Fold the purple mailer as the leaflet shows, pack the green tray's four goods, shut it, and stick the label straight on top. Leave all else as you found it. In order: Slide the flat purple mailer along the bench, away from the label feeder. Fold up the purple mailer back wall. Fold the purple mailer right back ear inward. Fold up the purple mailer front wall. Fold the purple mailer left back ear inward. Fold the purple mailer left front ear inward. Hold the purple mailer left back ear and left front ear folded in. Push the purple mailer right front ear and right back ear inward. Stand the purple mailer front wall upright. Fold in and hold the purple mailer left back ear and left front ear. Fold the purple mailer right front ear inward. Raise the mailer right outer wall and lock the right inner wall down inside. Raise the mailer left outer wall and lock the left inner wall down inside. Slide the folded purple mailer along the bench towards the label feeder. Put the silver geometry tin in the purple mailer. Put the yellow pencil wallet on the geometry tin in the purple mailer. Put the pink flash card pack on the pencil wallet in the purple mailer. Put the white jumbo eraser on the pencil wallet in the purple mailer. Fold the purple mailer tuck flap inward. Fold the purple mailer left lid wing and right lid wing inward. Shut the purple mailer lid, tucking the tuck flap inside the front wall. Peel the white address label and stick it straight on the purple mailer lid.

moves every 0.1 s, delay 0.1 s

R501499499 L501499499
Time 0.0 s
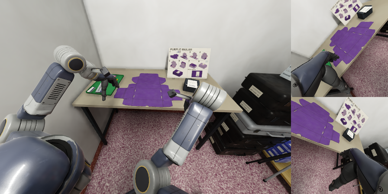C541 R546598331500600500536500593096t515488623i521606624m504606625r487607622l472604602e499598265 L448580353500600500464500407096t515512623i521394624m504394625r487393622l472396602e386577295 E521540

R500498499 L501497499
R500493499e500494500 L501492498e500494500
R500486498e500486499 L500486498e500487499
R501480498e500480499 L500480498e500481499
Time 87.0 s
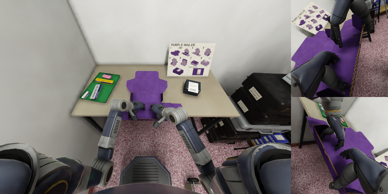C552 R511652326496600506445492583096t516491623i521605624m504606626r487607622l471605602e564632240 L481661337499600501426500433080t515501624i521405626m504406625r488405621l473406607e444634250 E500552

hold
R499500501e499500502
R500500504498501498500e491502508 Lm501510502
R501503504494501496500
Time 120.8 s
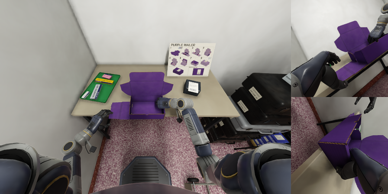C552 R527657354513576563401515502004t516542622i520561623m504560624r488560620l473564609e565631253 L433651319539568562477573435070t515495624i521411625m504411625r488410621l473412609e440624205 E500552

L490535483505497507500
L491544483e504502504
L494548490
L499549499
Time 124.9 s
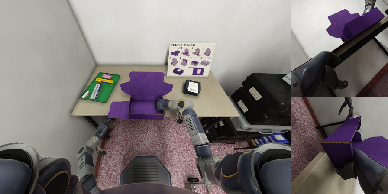C552 R526660353507579561400510499007t511539623i520561623m504559625r488558621l472565609e564631253 L429679324534565568472576442070t515495624i521411625m504411625r488410621l473412609e444632224 E500552

L492459505498507501500e495499497
L494458508498507501500e498502506
L499459513497507502500r499497500e501503513
L504461514495508503500e501504517
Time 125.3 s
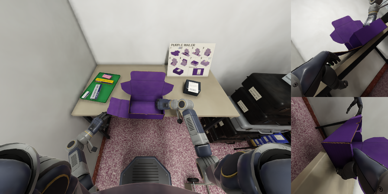C552 R526660353506579561400509499007t512539623i520561623m504559625r488558621l472565609e564631253 L427662327539568562464573443069t515495624i521411625m504411625r488411621l473412609e443632226 E500552

L512461511493508504500
L518461508492507506500
L524463506490507508500i500499500
L528466506488508509500t500502500i500497500m500499500r500499500l499495499
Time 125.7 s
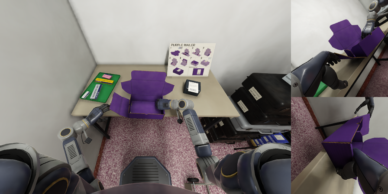C552 R526660353506579561400509498007t512539623i520561623m504559625r488558621l472565609e564631253 L434645330539578549451562439069t515495624i521411625m504411625r487410621l473412609e443633231 E500552

L532471505488508510500
L535476506488508511500t500503500i500496499m500497500r500497500l499496498
L538482507490510510500i500496499l500498499
L539488509492512508500t500503500i500494499m500497500r500497500
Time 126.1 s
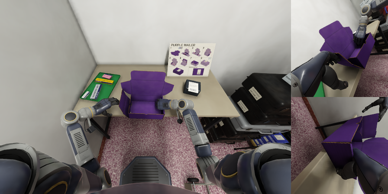C552 R526660353506579561400509499007t512539623i520561623m504559625r488558621l472565609e564631253 L448635331531590530434543438075t515498624i521409625m504408625r487408621l472407607e446634244 E500552

L535495511494514507500i500495500
L530500512495515507500t500502500i501495500m500498500r500498500
L524505513495516507500
L520509514495517508500t500499500i501496500m500500501r501500500
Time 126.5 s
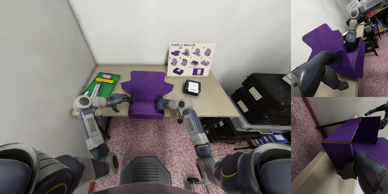C552 R526660353506579561400509499007t512539623i520561623m504559625r488558621l472565609e564631253 L461634335525595515418530451079t515501624i521407625m504406625r487405621l472406607e452632259 E500552

L518513515496517508500t500499500m500501500r500501500
L516516515497516508500i500498500m500501500r500503500
L512517514503513508500t500493501i500504501m500501500
Rr500499500 L509515511509511507500t500484501i500509501m500503500
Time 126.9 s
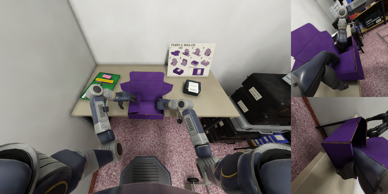C552 R526660352507579561400510499007t512538623i520561623m504559625r488558621l472565609e564631252 L467641341516598508406518472078t515498624i521405626m504407625r487408621l472406607e454628269 E500552

L505509505508506504500t501477500i499513501m500506500
L502504502503502502500t501482499i499511500m500506500
Lt500513499i500497499m500499500l500502501
Lt499521499i500493498
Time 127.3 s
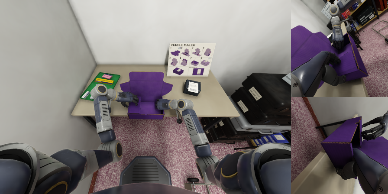C552 R525660353507579561400510499007t512538623i520561623m504559625r488558621l472565609e564631253 L468643343513598514404516479054t516482625i521415626m504412625r487408621l472407607e454629268 E500552

Li500491499l500501501
Lt500506500i500495499l500499500
Lt500497500i500502500m500502500r500502500l500503501
L502504503504502502500t500492501i500505501r500504500l500503501
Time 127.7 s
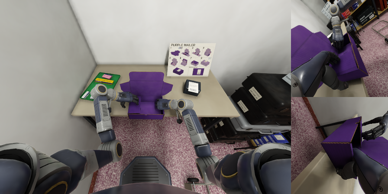C552 R525660352507579561400510499007t512538623i520561623m504559625r488558622l472565609e564631253 L468643343513598514404516479075t515498624i521407625m504409625r487409621l472408608e454629268 E500552

L503509507510504504500t501482500i500510501m500505500r500506500l500504501
L503511508513505505500t501473497i500515500m500507499
L503511508513505506500t502468494i499519499m500510499r500505500l500504500
L502511508514505506500t499507500i500502500m500504500r500504500l500505500
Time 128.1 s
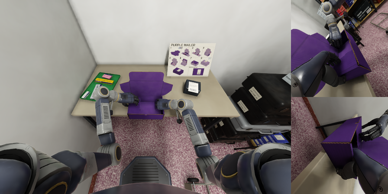C552 R526660353508579561401510499007t512538623i520561623m504559625r488558621l472565609e564631253 L469646346508595530402512487042t517476623i521421625m504418624r488415621l472413609e453630264 E500552

L503511508514506506500t498511501i500501500m500503501r500506500l500505500
Rm500499499 L502512508514505507500t498514501i501499500
L500511507514504507500t500501500i501500500r500501500
L497512508514503505500t500495500m500505500r500505500l500504500
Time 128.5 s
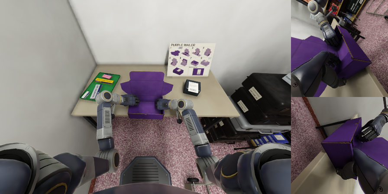C552 R525660352508579561400510500007t511537624i520561623m504559624r488557621l472565609e564631253 L469650350502587549400504497052t515487624i521420625m504421625r488420621l472418609e450632258 E500552

L494514509515502503500t500495500m500505500
L494511508511500501500t500499500i499501500m500500499r500505500l500505500
Lt501495500i499505500m500499500
hold
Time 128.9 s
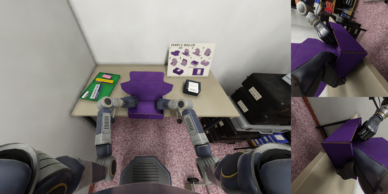C552 R526660353508579561400510500007t511537624i520560623m504559624r488557621l472565609e564631253 L467653353502579561400503499046t515482624i521419625m504423625r488425621l472424609e448633253 E500552

Lt500494499i500506500m500502500r500502500l500502500
L499501502t500495499i500507500m500503500r500503500l500503500
L498503503m500503499r500503500l500503500
L496508507500501500500t500497500i499506500m500503500r500503500l500503500
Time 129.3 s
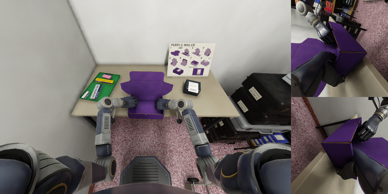C552 R526660353508579561400510500007t511537624i520561623m504559624r488557621l472565609e564631253 L467654353501579561400502499036t515475623i522423626m504426625r488428621l472427609e448633253 E500552

L495512510i499506499m500503500r500503500
L496510508t500497500i499506499m500503500l500502500
L498505504t500495499i500506499m500503500r500503500l500503500
L498504502t500495499m500503500
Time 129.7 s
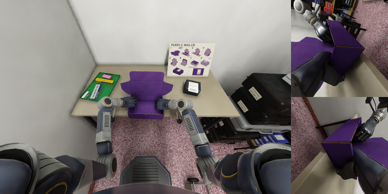C552 R525660353508579561400510500007t511538623i520561623m504559624r488557621l472565609e564631253 L466657355503579562400503501029t516472623i521427625m504428625r488431621l472430609e449633255 E500552

Lt500495499i500506500r500501500
Lt500496499i500506499m500503499r500501500
Lt500496499i500507499r500501500
Lt501494499i500509499m500505500l500502500
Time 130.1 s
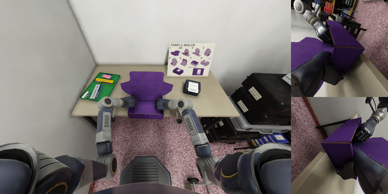C552 R525660353508579561400510500007t511538623i520561623m504559624r488557621l472565609e564631253 L466657355503579562400503501023t516467622i521428625m504430624r488433621l472431609e449633255 E500552

L497502502499500498500t501493498i500509499r500502500
L496501502499500493500t501493498m500505499
L495501502499499489500t501490497i500511498m500506498l500501500
L494499502500499488500t501489497m500506498r500502499l500502500
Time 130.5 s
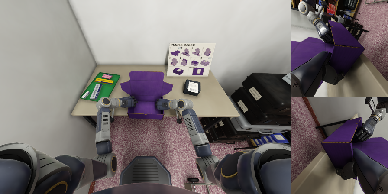C552 R525660353508579561400510500007t511538623i520561623m504559624r488557621l472565609e564631253 L466657355511579561401513501020t516466622i521430625m504431625r488433622l472433609e449633255 E500552

L494498502500499487500t501488496i499512497m500507498r500503499
L494497503499499486500t502488496m500508498r500504499
L494497503500498489500t503487496i499513497m500509497l501503499e504498505
L494498503500498494500t504486495r501506498e503499502
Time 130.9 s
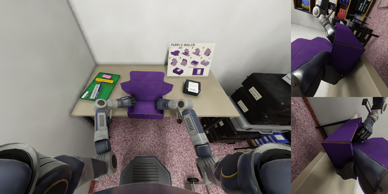C552 R525660352507579561400510499007t512538623i520561623m504559624r488557621l472565609e564631253 L466656355524576560404529502019t514465622i521431625m504431626r487430622l472431610e449632257 E500552

L495498503t504485495i499513497m500510497l500504499e501500501
Lt504484494
Lt504483494m500509497
Lt504482493i499510497
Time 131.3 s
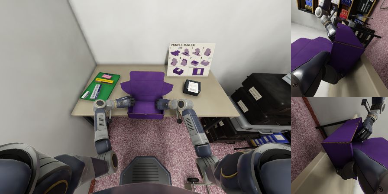C552 R525660352507579561400510499007t512538623i520561623m504559624r488557621l472565609e564631253 L465656355525576560405530502013t515463622i521436625m504434625r488432622l472430609e449632257 E500552

hold
L497498502500498496500t504480492i499511497m500510497r500506498
L497497502500498491500t504480492i500511497
L496497502499498487500t505478491i500511497
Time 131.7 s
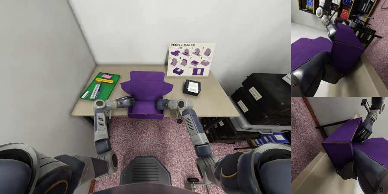C552 R525660352507579561400510499007t512538623i520561623m504559624r488557621l472565609e564631253 L465656355528575560406534501009t515462622i521439624m504436625r488433621l472428609e449632257 E500552

L496496503500499486500t505477490m500509497
L496496503500498487500t506475488
L496495503500498490500t507473488l498508499
L496494502i499506498l498508499
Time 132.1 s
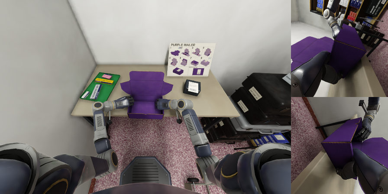C552 R525660352508579561400510500007t512538623i520561623m504559624r488557621l472565609e564631252 L465656355535572559410544499008t513464622i521442623m504439625r488433621l473426609e449632257 E500552

hold
hold
L498496502501500501500t509472488i500505499m501506497l497509500
L500498502502501509500
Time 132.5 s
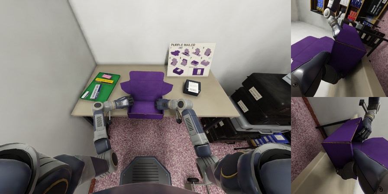C552 R525660352508579561400510500007t512538623i520561623m504559624r488557621l472565609e564631252 L465656355532574560408540499007t514462622i520442623m504439625r488433621l473426609e449632257 E500552

L502500501501501513500
L504502501501500514500t507475488i500506497m500508496r500506498l497509499
L505504501501500515500t506477488i500507497l497508499
L506505500500500516500l498507499
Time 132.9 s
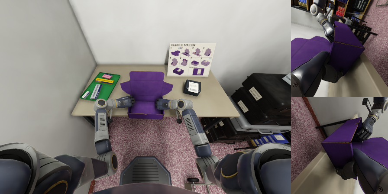C552 R526660353508579561401510500007t512538623i520560623m504559624r488557621l472565609e565631253 L465657356514578561401517501005t516460622i521441624m504439624r488436620l471433609e450633256 E500552

L506506500500500516500i499508497r500503500l499506500
L506507500499500514500l500504500
L505507500499500509500r500502500l501503500
Lt505476488i500509497l502502500
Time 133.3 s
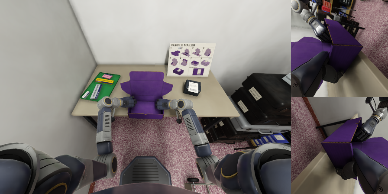C552 R526660353508579561401510500007t512538623i520560623m504559624r488557621l472565609e565631253 L465657356498578562400497500004t517460622i520441623m504440623r488439620l471439609e450633255 E500552

L503507500r500501500
Ll501501500
R501513499502498501500
R501503502502502507500 L502504500498500497500
R500494506502505512500 L501502502498500495500
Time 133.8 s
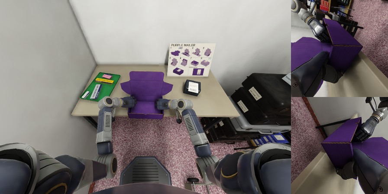C552 R525660353507580560400507502007t512538623i520561623m504559624r488558622l472565609e564631252 L465657356499578562400499500004t517460622i521441623m504441623r488439620l472440609e449633255 E500552

R501493513502503510500 L502502508499499496500
R501496516t503508498i500501501m500499500 L503502513t504474487i500511497m500508498r500501500
R500498518502498501500t503509497i500500501 L503502515499499500500
R500499517501498501500t502510497r500497499 L502503514499498500500
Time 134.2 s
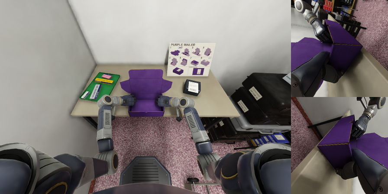C552 R526658359502579561400499505009t513537624i520562624m504559624r488559622l472565609e567630257 L465657360501579562400502499004t517460622i521441624m504441624r488439620l473440609e450632259 E500552

R500499510 L502503508
R499499502501499500500 L501503502i499511496r500502500
R499499499501499500500t502511497i500499500m500498500
hold
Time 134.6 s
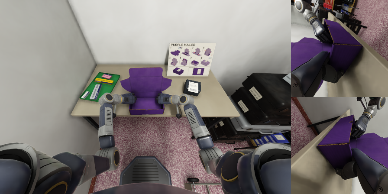C552 R526658362501579561400498504008t513537624i520561624m504559625r487559622l472565609e568628260 L466657362500579561400502498004t517460622i521441624m504441624r488440621l473440609e451631260 E500552

R499500499 Lt503474487r500503499
Rr500496499 B501500500
B507500500
Rt501511496 B517500500
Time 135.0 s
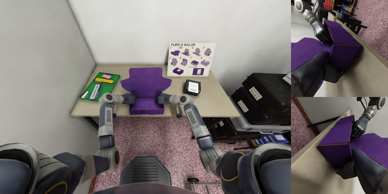C552 R526658362501579561400498504008t513537624i520560624m504559625r487559622l472565609e568629260 L466657362500579562400502498004t517460622i521441624m504441624r487440621l473440609e451631261 E500552

B530501500
B540501500
B547501500
R499501501t501510497 B550500500
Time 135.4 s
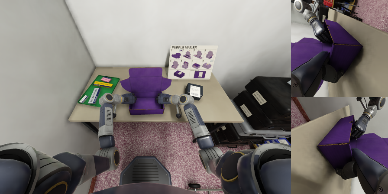C552 R526658362501579561400499504008t512537624i520560624m504558625r487559622l472565609e569628260 L466657362500579562400502498004t517460622i521441624m504441624r487440621l473440609e451631261 E500552

Rt501511496 B550500500
B546501500
B538501500
B528500500
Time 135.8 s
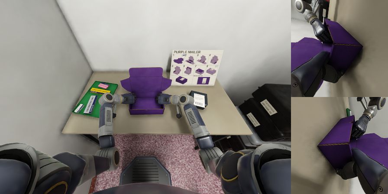C553 R526658361501579561400498503008t512537624i520560624m504558625r487559622l472565609e568628258 L465657362500579561400502498004t517460622i521441624m504441624r487440621l473440609e451631259 E500552

B516500500
Lt502474487i499510497m501507497r501504499
hold
Rt500511497
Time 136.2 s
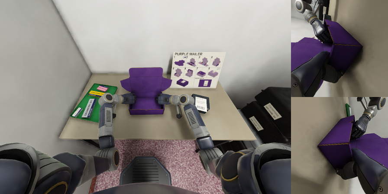C552 R526658361501579561400498503008t512537624i520560624m504558625r487558622l472565609e568629259 L466657362500579562400502498004t516460622i521441624m504441624r488440621l472440609e451631260 E500552

hold
L501503501
hold
Rr501497498
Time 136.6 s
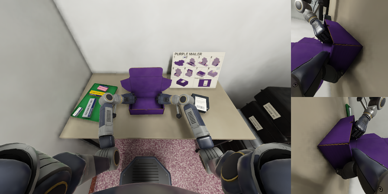C552 R526658362501579561400498503008t512537624i520560624m504558625r487558622l472565609e568628259 L466657362500579561400502498004t516460622i520441624m504441624r488440621l472440609e451631260 E500552

hold
hold
R498501502500499500500t500507498r500498499 L499500500500499500500t501484493i500506498m500504498r500503499
R497502504501498501500t500501500m500499500r500499500 L499500500500497500500t500497499i500501500m500501500r500501500
R498501503501498501500t500499500i500501500m500501500r500501500l500501500 Lt500501500i500499500m500499500r500499500l500499500
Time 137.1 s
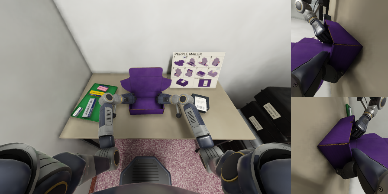C552 R525659363500579561400498502008t512536624i520560624m504558625r487559622l472565609e569628261 L465657362499579562400502496005t516461622i521441624m504441624r488440621l472440609e451631260 E500552

R499499500t500498500i500503500m500503500r500503500l500503500 Lt500502500i500497500m500497500r500497500l500497500
R500495499t500497499i500505500m500505500r500504500l500504500 L501499498t500502500i500496500m500496500r500496500l500495500
R500491498t500492499i500507500m500507500r500508500l500507500 L501497499t500507500i500493500m500494500r500493500l500491500
R500488499t502484499i500514501m500513500r500513500l500512500 L500492499t500517501i500488501m500488501r500490500l500489501
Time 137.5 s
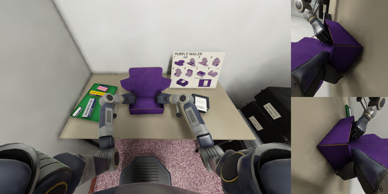C552 R525657363499579561400498501018t512532624i520566624m504564625r487564622l472569609e569628261 L466657362499579561400502496014t516465623i521436624m504436624r488436621l473434609e451631259 E500552

R500484498t502494500i500504501m500504500r500504500l500503500 L499485498t499509502i500496501m500496501r500496500l500495500
R500470494t502491500i501509500m500508500r500508500l500507500 L499470494t499511501i500492500m500492500r500492500l500492500
R502457490500501500500t501496500i501504500r500505500l500503500 L499456490499499499500t499504501i500497500m500497500r500496500l500495500
R506458488498506503500t501494500m500506500r500507500l500504500 L494459488495494498500t500506500i500494500m500494500r500494500l500494500
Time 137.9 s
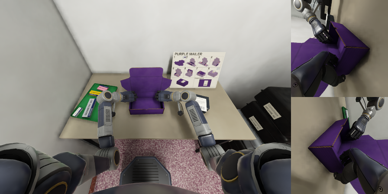C552 R525644361499579562400498502041t514520624i521577625m504574625r487574622l472579609e571627262 L465644360499579561400502495038t515479624i521427625m504426625r488426621l473424609e451631261 E500552

R509467489495511506500m500504500 L488472489490490496500m500497500
R511477491493514508500l500501500 L486484493487488495500t500503500i500497500m500497500r500497500l500498500
R513485494493515508500t500498500i500501500r500502500l500501500 L485492495487487495500t500502500l500498500
R513490495493515508500l500501500 L485495496487487496500i500499500
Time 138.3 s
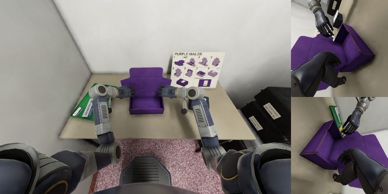C552 R530634357502584554403488522046t515516624i521577625m504578625r487578622l472580609e571627261 L460636356495589546403506477045t515483624i521423625m504423625r488423621l473421609e452629266 E500552

R513490495493515508500t500498500i500502500m500501500l500502500 L485496496487487496500t500502500i500499500m500499500r500499500
R513490495493515508500 L485497496487487495500t500501500
R514491494493515507500m500502500r500501500 L484497496487487495500t500501500i500499500m500499500r500499500l500499500
R514490494493515508500 L484497496487486496500
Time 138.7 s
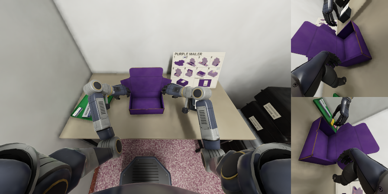C552 R536630355503590544413481545049t515515624i521579625m504579625r487579622l473582609e570628259 L453635354494596526410507457047t515484624i521422625m504422625r488422621l473420609e453627272 E500552

R513491495493516508500t500499500i500501500r500502500l500501500 L485497496488486496500t500501500i500499500m500499500r500499500l500499500e504493514
R513491495493516508500 L484498496489486495500
R513490495493515507500t500498500i500502500m500501500l500502500 L484499496489485495500t500501500i500499500m500499500r500498500l500499500
R514490495493515507500l500501500 L483499497491484497500t500501500
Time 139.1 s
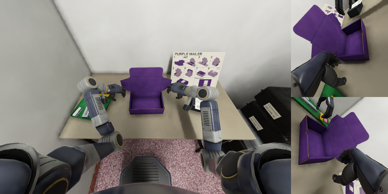C552 R542626352501594534428477566052t515514624i521580625m504580625r487581622l473583609e569628258 L446635352498600508422503438049t515485624i521421625m504421625r488421621l473419609e454624277 E500552

R513491495494515508500t500498500m500502500r500501500l500501500 L482499497494483498500t500502500i500499500m500499500l500499500
R514491495494515508500e505498501 L483500498496482498500t500501500i500499500
R514491494493515508500i500501500r500502500l500501500 L483501498497481499500t500501500i500498500m500499500l500499500
R515490494493515508500 L484501499499481500500i500499500
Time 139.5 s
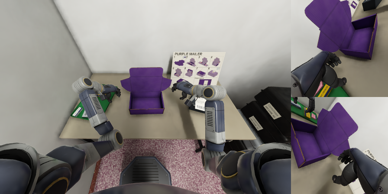C552 R548622350496597525449477583055t515512624i521581625m504582625r487582622l473584609e571628259 L439635351500600500442500419051t515486624i521420625m504420625r488420621l473417609e453624277 E500552

R513491495493514507500 L485501499500483500500
R508494497496509504500 L491500499500490500500
hold
hold
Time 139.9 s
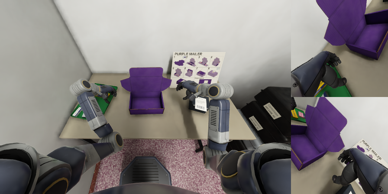C552 R552620349492598519462479590055t515512624i521582625m504582625r487583622l473585609e571627260 L435635351500600500456500410052t515487624i521420625m504420625r488420621l473417609e453625275 E500552

L500499499501500500500
hold
L500500499500500500500
hold
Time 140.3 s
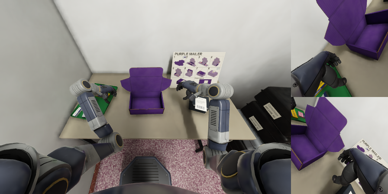C552 R552620349492598519462479590055t515512624i521582625m504582625r487583622l473585609e571627260 L435635351500600500456500410052t515487624i521420625m504420625r488420621l473417609e454625275 E500552

hold
R499499498 L499499498
R499498496 L499498498
hold
hold
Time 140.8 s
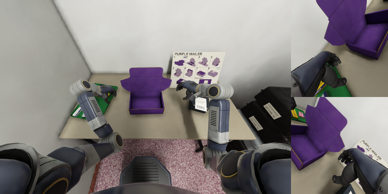C552 R552620348492598519462479590055t515512624i521582625m504582625r487583622l473585609e571627260 L435635351500600500456500410052t515487624i521420625m504420625r488420621l473417609e453625275 E500552

hold
R500500501 L494500499500492500500t500501500i500499500m500499500r500499500l500499500
R500501501 L487501499500484500500r500498500
R500500500 L484502499500481500500t500501500
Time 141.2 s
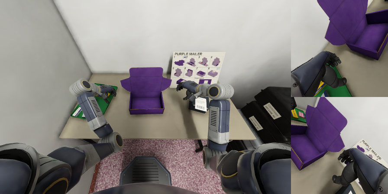C552 R552620348492598519462479590055t515512624i521582625m504582625r487583622l473585609e571627260 L433635351500600500463500407053t515487624i521419625m504419625r488419621l473416609e454626273 E500552

L484501499500481500500t500501500i500499500m500499500l500499500
L484501499500481500500
L484501499500481500500t500501500i500499500m500499500r500499500e505500496
L484501499501481500500t500501500
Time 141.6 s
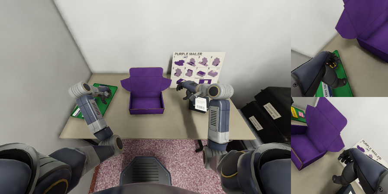C552 R552620349492598519462479590055t515512624i521582625m504582625r487583622l473585609e571627260 L426636351500600500491500400055t515488624i521418625m504418625r488418621l473415609e455627271 E500552

L484501499501481501500t500502500i500499500m500499500l500499500
L484501499500481501500t500501500
L484501499500481500500t500501500i500499500m500499500r500499501
L484501499500481500500
